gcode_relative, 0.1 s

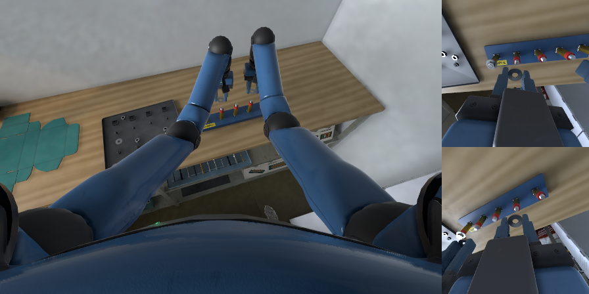R 695 -154 171, 0 0 -100, 0 -100 0, 31. L 652 -10 169, 0 0 -100, -1 -100 0, 31. Base. Camera 95 -2 756, 47 -1 -88, -2 -100 0

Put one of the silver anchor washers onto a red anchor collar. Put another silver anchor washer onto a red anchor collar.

T1 G91 G1 X-0.3 Y-1.5 Z-2.2 A0.0 B0.0 C0.0 S0.4
T2 G91 G1 X0.1 Y-1.5 Z-1.8 A0.0 B0.0 C0.0 S0.0
M100 (base) 0.0 0.2 0.0
